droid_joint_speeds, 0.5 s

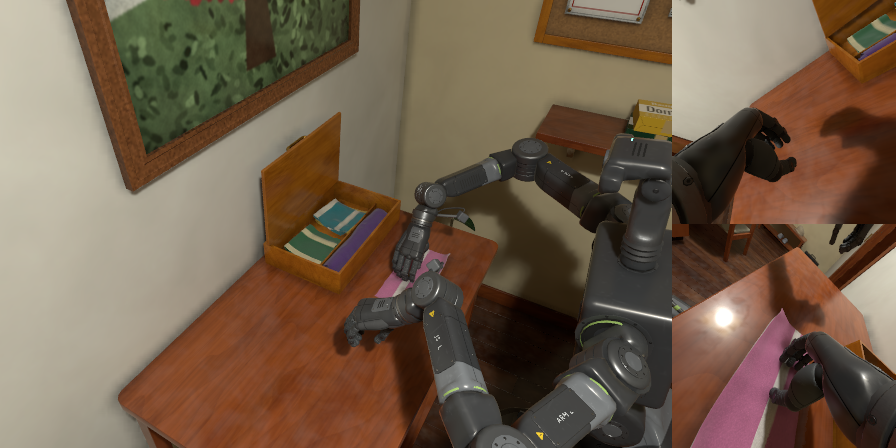R joints 103 40 -104 90 122 -53 -52, 514 -96 17, -1 0 -100, 1 100 0, 44, tips 15 17 124, 21 76 125, 4 76 125, -13 77 122, -28 79 109. L joints 125 67 -102 126 65 -77 70, 489 270 153, 10 1 -99, -99 -14 -10, 23, tips 15 -28 124, 21 -66 125, 4 -66 125, -13 -67 122, -28 -68 109. Torso joints 183. Camera 237 894 982, 37 -69 -62, -88 -47 0

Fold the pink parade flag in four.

[-0.02, 0.00, 0.00, -0.01, -0.01, 0.01, -0.01, 0.56, 0.001, 0.006, 0.000, 0.000, -0.004, 0.000, 0.000, -0.005, 0.000, 0.000, -0.005, 0.000, 0.000, -0.005, 0.000, 0.00, 0.00, 0.00, -0.01, 0.00, 0.00, 0.00, 0.76, 0.000, 0.000, 0.000, 0.000, 0.000, 0.000, 0.000, 0.000, 0.000, 0.000, 0.000, 0.000, 0.000, 0.000, 0.000, 0.000]
